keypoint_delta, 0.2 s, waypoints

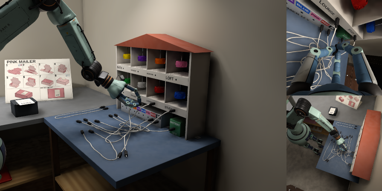R -30 319 1127, 79 61 7, 38 -39 -84, 10, tips 0 -4 144, 14 8 147, -8 17 146. Base. Camera 454, 0 24 97, 100 -1 0

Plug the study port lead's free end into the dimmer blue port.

R494523527493498525496502537t500514491i500500500m513476487 B500500500
